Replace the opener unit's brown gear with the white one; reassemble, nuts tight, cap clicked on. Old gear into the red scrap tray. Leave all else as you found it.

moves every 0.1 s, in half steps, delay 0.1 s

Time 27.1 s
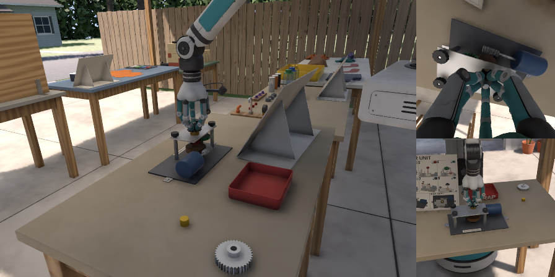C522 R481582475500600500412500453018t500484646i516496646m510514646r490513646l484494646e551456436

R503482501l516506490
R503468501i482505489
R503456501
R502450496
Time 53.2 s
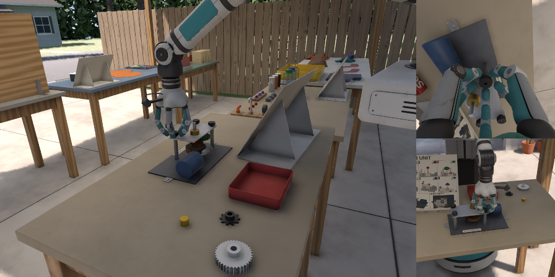C522 R465585469500600500534500594035t500475647i524492646m515521646r486520647l476492646e544468433

R503496501500606500500
R503498501500606500500
R504498499500606500500
R503498501501606502500t500503500i498501500m498498500r502497500l502501500
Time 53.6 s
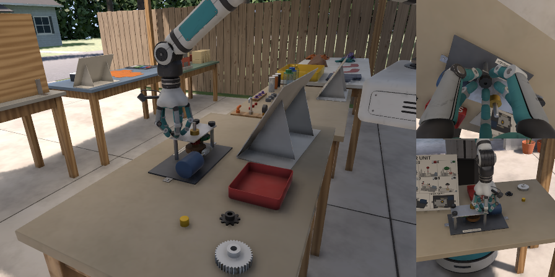C522 R465585469500600500590500543035t500475647i524492646m515521646r486520647l476492646e544468433

R503496501501606502500t500505500i496502500m497497500r503496500l504501500
R503498498500596500500t500505500m497497500r503495500
R502498499500558500500t500505500i495502500m498496500r503495500l504501500
R503498501500520500500t500505500i495501500m498496500r503495500l504501500
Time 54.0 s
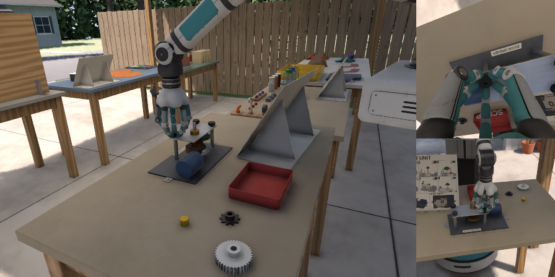C522 R465585469500600500598500481025t500480647i520494647m512517646r488516647l480493646e544468433

Rt500503500i499500500m498496500r500499499l504501500
R503498501500500500500t500500499i500500499m500501500r500499499l504502500
Rt500505497i494502496m497496497r505493496l504502497
R503500501500490500500t500510495i486505494m493490494r509487493l511504494
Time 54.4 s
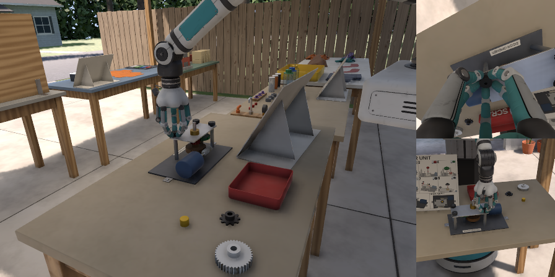C522 R464585469500600500598500479024t500481647i519494647m512517647r489516647l482494647e544468433

R504498499500452500500t500513494i483506491m490486491r511484490l514505491
R504498499500414500500t500510495i486505493m492489493r509487492l511504493
R503498501500398500500t500511495m493488493r510486492l512505493
R503496501500394500500t500512494i484505491m492487492r511485490l514506492
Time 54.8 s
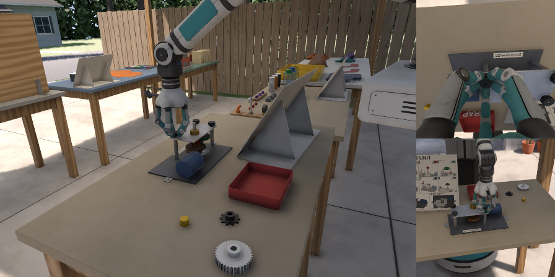C522 R465585469500600500595500531021t500482647i518494646m510516646r489515647l483493646e544468433

R503498501500394500500t500513493i482505490m491485491r513484489l515507491
R503498501500394500500m491484490r513483488l516507491
R503498501500394500500
R503498501500394500500t500513493i483506490
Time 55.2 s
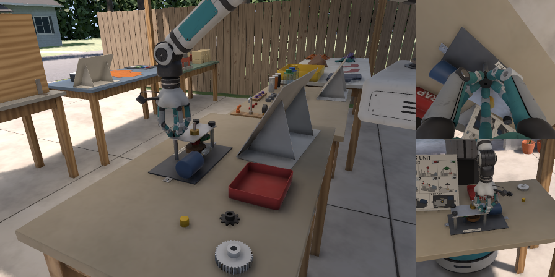C522 R465585469500600500546499589021t500482647i517494646m510515646r489515647l483494646e543468433

R503498501498394501500
R503498501498394501500
R503498501500394500500
R503498501500394500500
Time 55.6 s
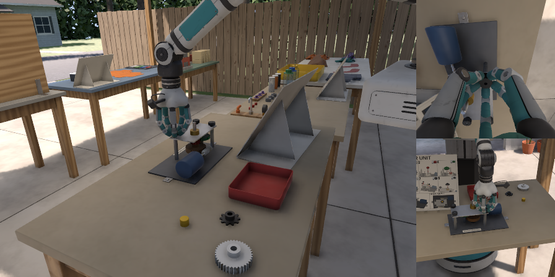C522 R465585469500600500470500596021t500482647i518494646m510515646r489515647l483494646e544468433

R503498501500394500500
R503498501500394500500
R503498501500394500500m492484490l515508490
R503498501500394500500
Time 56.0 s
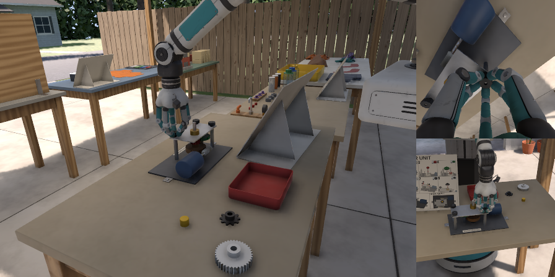C522 R465585469500600500412500547021t500482647i518494646m511515646r489515647l483494646e544468433

R503498501500394500500
R503498501500394500500
R503498501500394500500
R502498499500394500500
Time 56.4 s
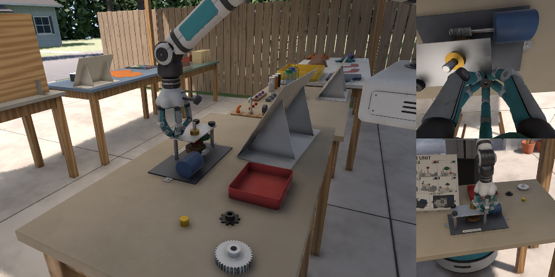C522 R465585469500600500404500472021t500482646i518494646m511515646r490515647l483494646e544468433

R502498499500394500500
R503498501500394500500
R503498501500394500500
R504498499500394500500i483508490l515507491
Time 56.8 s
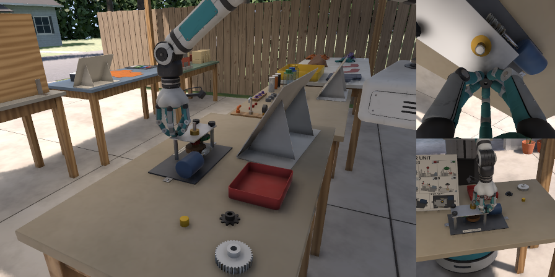C522 R465585469500600500452500412021t500482647i518494646m511515646r490515647l483494646e544468433

R504498499500394500500
R504498499500394500500
R504498499500394500500
R504498499500394500500t500507497i491504496m495492496r506491495l508504496
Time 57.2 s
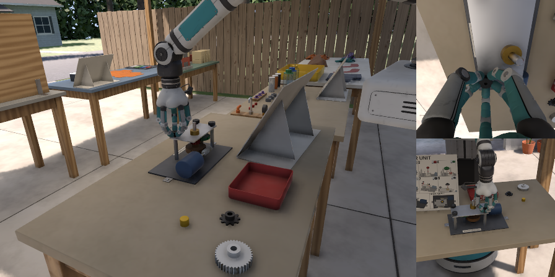C522 R465585469500600500527500404021t500482647i518494646m511515646r489515647l483494646e544468433

R504498499500394500500t500501500i499500500m500499500r501500500l501500500
R504498499500406500500t500499500i501500500m501500500r500501500l499500500
R503500501498444501500m501500500r500501500
Rt500499499i500500499m501500499l499501499
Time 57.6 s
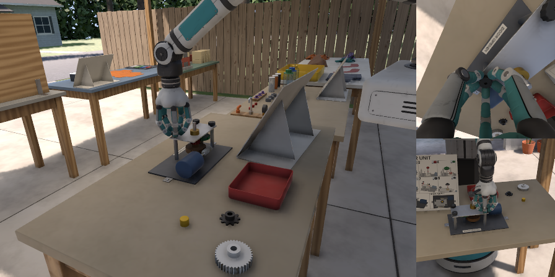C522 R465585469500600500579500438024t500480647i520494647m512517647r488517648l481493646e544468433

Ri501500499m501501499r500501499l499500499
Rt500495499i505498499m503504499r497504499l495499499
Rt500494500i505498500m504505500r496505499l494499500
R503496501500520500500t500496501m503503501l495499501
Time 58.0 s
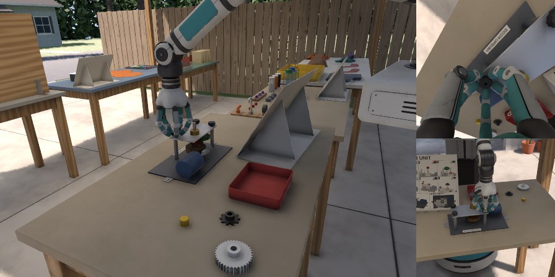C522 R465585469500600500579500439032t500476646i523493646m514520646r486519647l478492645e544468433

R503496501500560500500t500499500i501500500m501501501r499501500l498500501
R503496501500592500500l500500501
R504498499500604500500m499499500
R503498501500606500500
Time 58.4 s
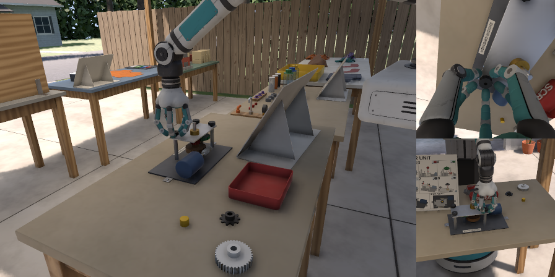C522 R465585469500600500533500406035t500475646i524492646m515521647r485521647l476492647e544468433

R503498501500606500500
R503498501500606500500
R503498501500606500500
R503496501500606500500
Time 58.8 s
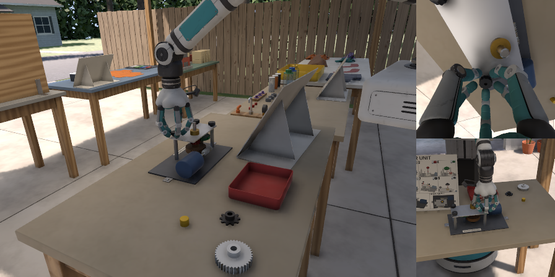C522 R465585469500600500457500410034t500475646i524493646m515520646r485520647l476492647e544468433

R504498499500606500500
R503498498500606500500
R502498499500606500500
R503496501500606500500
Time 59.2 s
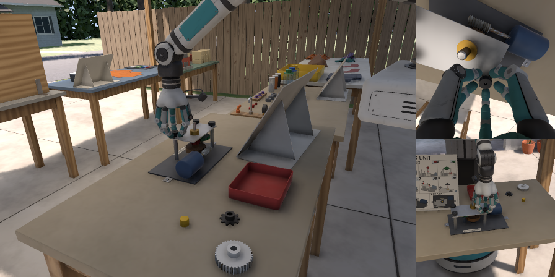C522 R465585469500600500406500466034t500475646i524493646m515520646r485520647l476492647e544468433

R503498501500606500500
R503498501500606500500
R503498501500606500500
R503498501500606500500
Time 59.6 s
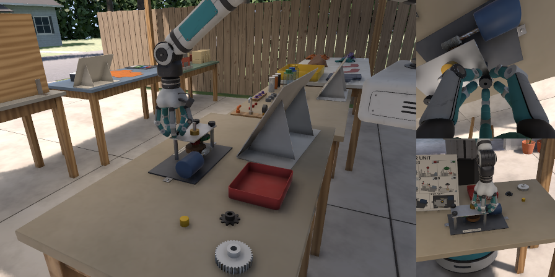C522 R465585469500600500409500542034t500475646i524493646m515520646r485520647l476492647e543468433

R503498501500606500500
R504498499499606503500
R503496501501606502500
R503496501500606500500
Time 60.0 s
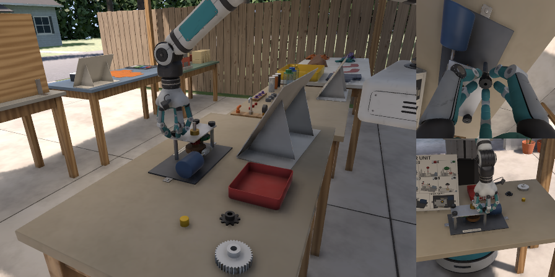C522 R465585469500600500465500594034t500475646i524493646m515520646r485520647l476492647e544468433

R503498501500606500500
R504498499500606500500
R504498499500606500500
R503498501501606502500
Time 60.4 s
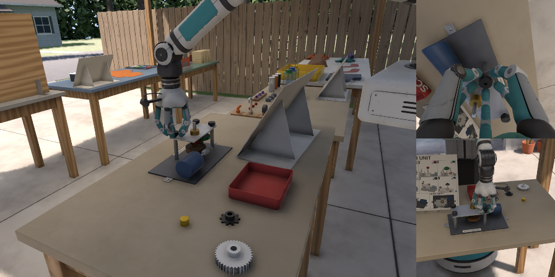C522 R465585469501600500541500591034t500475646i524493646m515520646r485520647l476492647e543468433

R503498501501606502500
R503496501498604501500
R503496501498604501500r500499500l501500500
R503498501500606500500t500504500i497501500m498497500r503496500l505501500
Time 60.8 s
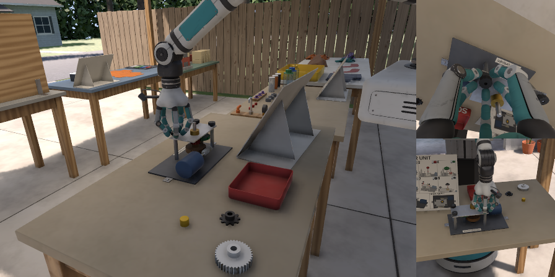C522 R465585469500600500593500536034t500475646i524493646m515520646r485520647l476492647e544468433

R504498499500606500500i496501500m497496500l505502500
R504498499500582500500t500504501r503496500l505502500
R503498501500542500500t500504501i496501501m497496500r503496500l505502500
Rt500505500i496501501m497496500r503496500l506502500
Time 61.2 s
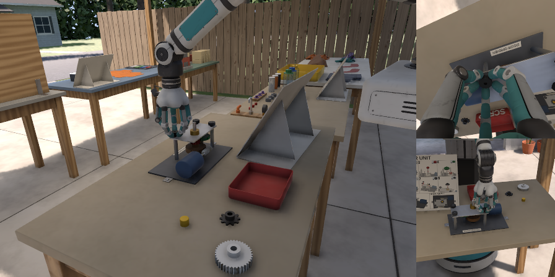C522 R465585469500600500598500480025t500479647i520494646m512516647r488516647l480494647e544468433

R503498501t500500499i495501500m498498500r500499499l501500499
Rt500504498i496501498m497496498r503495497l506501497
R503500501500476500500t500509495i489503493m493490493r507490493l512503493
R503498501501436502500t500511495i487504492m492489492r509488493l515505492
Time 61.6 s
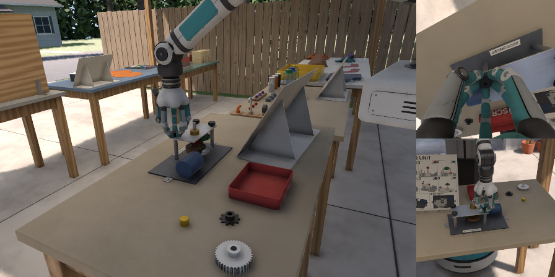C522 R465585469500600500599500485022t500481647i519494647m511515647r489515647l481494647e544468433

R503498501501406502500i488504493
R503496501500394500500t500511495i487504493m493488493r509488493l516506492
R503496501500394500500t500512494i485504492m491486491r510486491l517507490
R503496501500394500500t500514493i483505490m490485490r511484489l519507489
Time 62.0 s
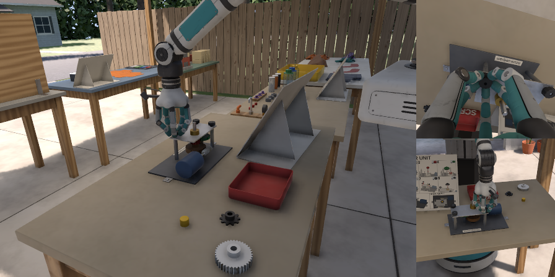C522 R465585469500600500583500555021t500481647i518495646m510515646r489515647l482494647e544468433

R503496501500394500500
R503498501500394500500
R503496501500394500500t500513493
R503496501500394500500
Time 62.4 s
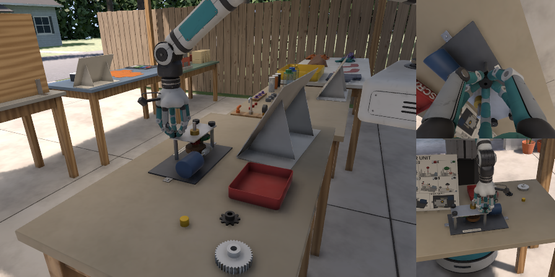C522 R465585469500600500521500598021t500482647i518495646m510515646r490515647l483494647e543468433

R503498501500394500500
R503498501500394500500
R503498501498394501500
R503498501498394501500i483504490m490484490l518508489
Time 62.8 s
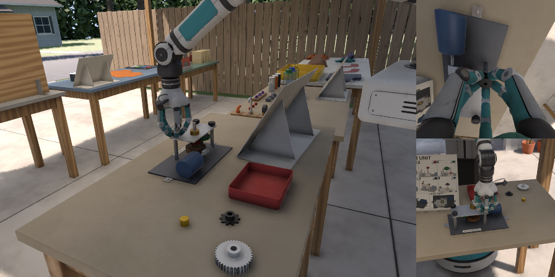C522 R465585469500600500446500584021t500482647i518495646m510515646r490515646l483494647e544468433

R503498501500394500500
R503498501500394500500
R504498499500394500500
R504498499500394500500
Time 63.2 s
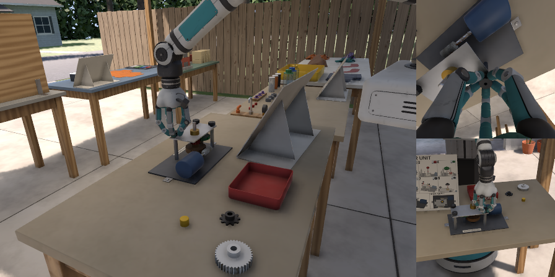C522 R465585469500600500402500522021t500482647i518494646m511515646r490515646l482495647e544468433

R503498501500394500500
R503498501500394500500
R504498499500394500500
R504498499500392500500
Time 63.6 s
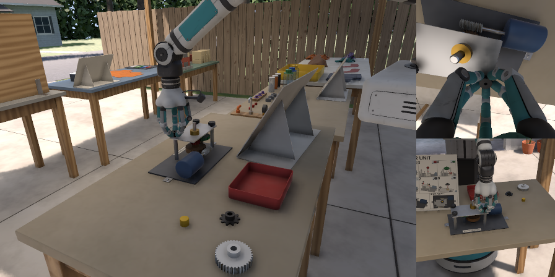C522 R465585469500600500415500447021t500482647i518494646m511515646r490515646l482495647e544468433

R503498501500394500500
R503498501500394500500
R504498499500394500500
R503498501500394500500
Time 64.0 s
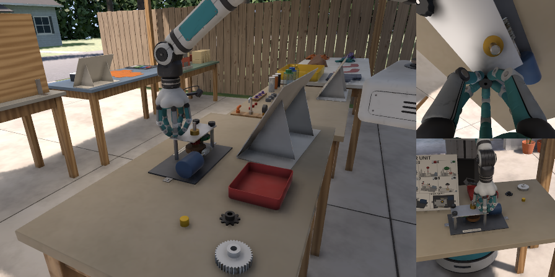C522 R465585469500600500477500403021t500482647i518494646m511515646r490515646l482495647e544468433

R503498501500394500500
R503498501500394500500
R504498499500394500500
R504498499500394500500i483505490m490484489r509483489
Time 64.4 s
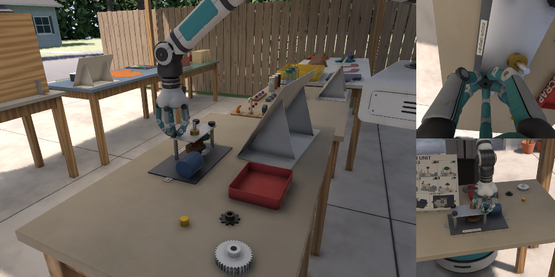C522 R465585469500600500552500415021t500482647i518494646m511515646r490515646l482495647e544468433

R503494501500420500500
R503490501500462500500
R503490501
Rt500511494i486505492m491487491r507486491l516506490
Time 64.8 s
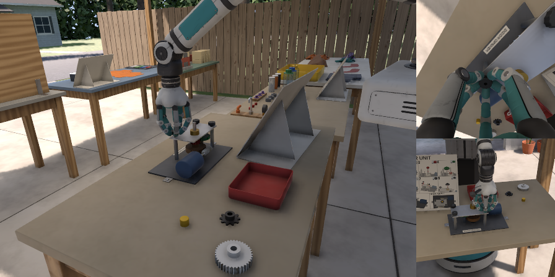C522 R465584469500600500579500439021t500482647i518494646m511514646r490515646l482495647e544468433

R503496501t500509495i489504494m493489493r506488493l513506492
hold
hold
R503488501m492489493l513505493
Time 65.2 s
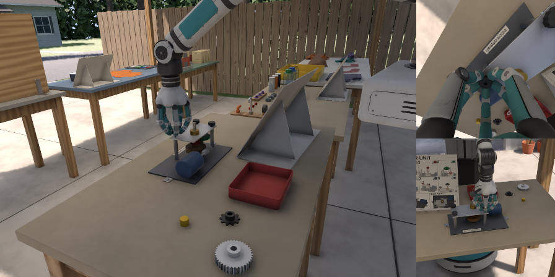C522 R465584469500600500579500439021t500481647i519494646m511515646r490515646l482495647e544467433

R503474501
R506466491500508500500
R510468479500518500500
R518482456500530500500
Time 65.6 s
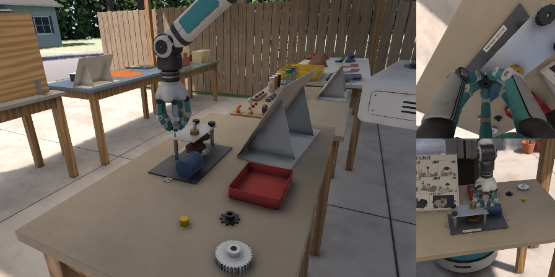C522 R465579467500600500575500434021t500481647i519494646m511515646r490515646l482495647e545463431

R526498431500542500500
R531510411500550500500t500510495i487504493r506487493l514506492
R534518401500556500500t500512494i485505492m491487491r507486492l516506491
R538520399498560501500t500513494i484505491m490486490r508484491l518507490
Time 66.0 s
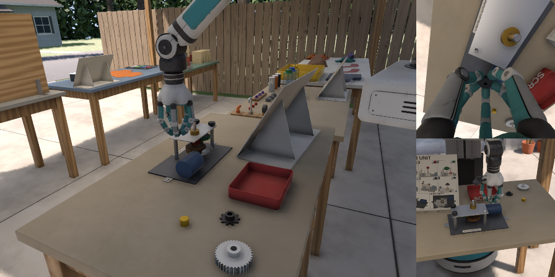C522 R471580450500600501548500412021t500481647i518494646m511515646r490515646l482495647e547455423

R538522399498564501500t500513493i483505490m489485489r509484490l519507489
R537522397500566500500
R537524397499564498500m490485490
R534534401499562498500
